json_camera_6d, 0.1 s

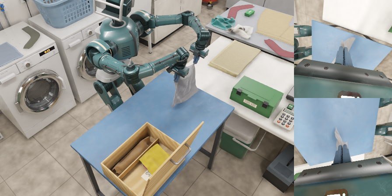R 179 -112 1571, -7 62 78, -78 -52 34, 3. L 318 -240 1688, -8 62 78, 78 52 -34, 3. Base. Camera 2084, -4 -70 -72
{"right": {"position": [0.179, -0.112, 1.571], "rotation": [-0.621, 0.590, -0.516, -0.781, -0.522, 0.343], "gripper": 0.003}, "left": {"position": [0.318, -0.240, 1.688], "rotation": [0.617, -0.580, 0.532, 0.782, 0.524, -0.337], "gripper": 0.003}, "base": [0.000, 0.000, 0.000]}

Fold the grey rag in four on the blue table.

{"right": {"position": [0.162, -0.138, 1.567], "rotation": [-0.616, 0.594, -0.518, -0.783, -0.536, 0.317], "gripper": 0.004}, "left": {"position": [0.300, -0.268, 1.687], "rotation": [0.608, -0.590, 0.532, 0.788, 0.532, -0.310], "gripper": 0.005}, "base": [0.000, 0.000, 0.000]}
